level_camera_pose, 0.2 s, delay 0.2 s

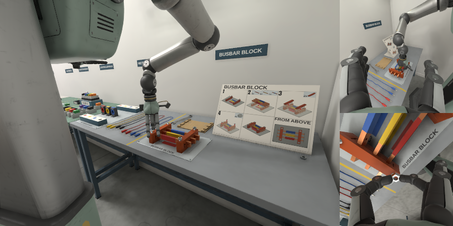R -104 298 733, 1 100 0, 8 0 -100, 12, tips 0 -17 128, 23 89 140, 0 13 130, -23 89 140. L -366 -61 809, 98 15 -12, -15 14 -98, 126, tips 0 76 145, 23 -74 147, 0 -74 147, -23 -74 147. Base. Camera 387, -2 29 96, 100 7 0
R474574433501600500508500400012t500500500i500500500m500500500r500500500 L408485452598515488485514402126t500500500i500500500m500500500r500500500 B500500500

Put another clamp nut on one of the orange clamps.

R469577435500600501513501401000t500505497m500492496 L409485452598515488485514402126
